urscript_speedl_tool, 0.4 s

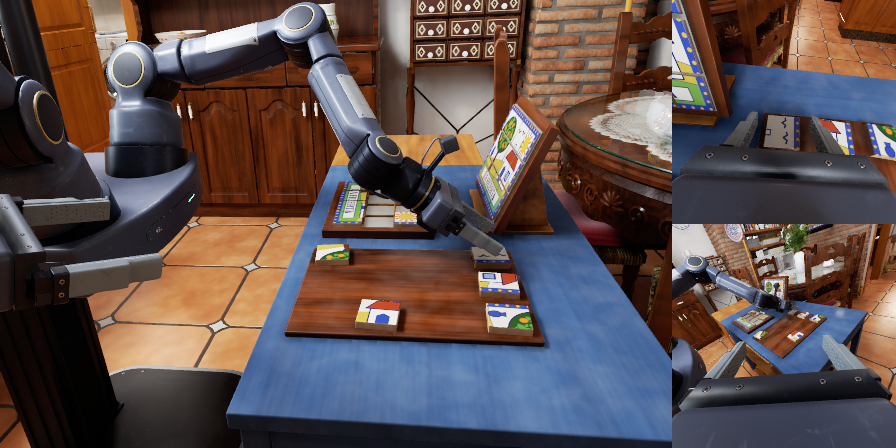R -204 193 418, 72 23 65, 64 14 -76, 110. L 233 378 762, 82 57 -8, -10 1 -99, 74. Base. Camera 435, -2 41 91, 100 5 0

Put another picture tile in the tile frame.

speedl(in_tool([0.000, 0.000, 0.000, 0.00, 0.00, 0.00]), a=5) # right
rq_move(0) # right
speedl(in_tool([-0.011, 0.000, 0.007, -0.01, 0.00, 0.00]), a=5) # left
rq_move(84) # left
set_base([0.000, 0.000, 0.000])
